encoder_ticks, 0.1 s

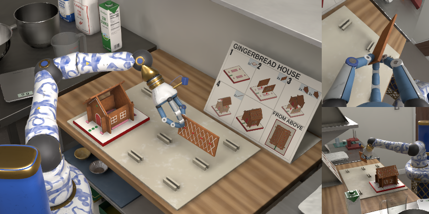R joints -15 78 -100 106 47 60 127, 293 -411 154, -45 -55 -70, -82 57 8, 2, tips 0 -11 147, 5 6 146, -7 6 145. Torso joints 522. Base. Camera -1065 -438 1256, 79 6 -61, 6 -100 -2
1880,2936,912,3251,2578,2735,3489,2,0,-11,147,5,6,146,-7,6,145,522,0,0,2048

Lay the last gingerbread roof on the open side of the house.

1815,2901,886,3290,2544,2712,3399,1,0,6,137,-8,-10,135,3,-6,137,522,0,0,2048
